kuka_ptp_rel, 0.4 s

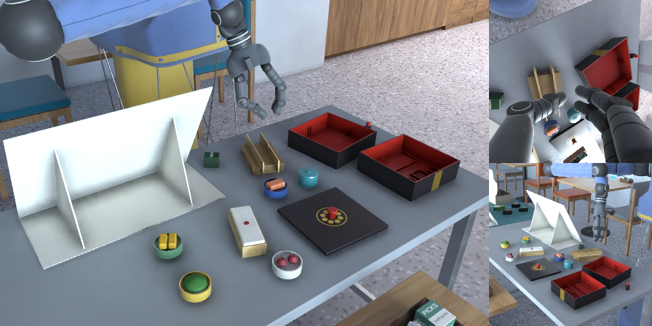R joints 82 51 -79 140 -83 -19 124, 596 -151 132, 34 23 -91, 55 74 39, 13, tips 0 -19 177, 15 17 178, -15 17 178. Torso joints 634. Camera 1361 -988 653, -61 60 -52, 70 71 0

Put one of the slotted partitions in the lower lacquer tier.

PTP_REL {A1 5.28, A2 -2.46, A3 -7.96, A4 0.89, A5 -0.74, A6 -1.92, A7 0.53}
GRIP(13.7)
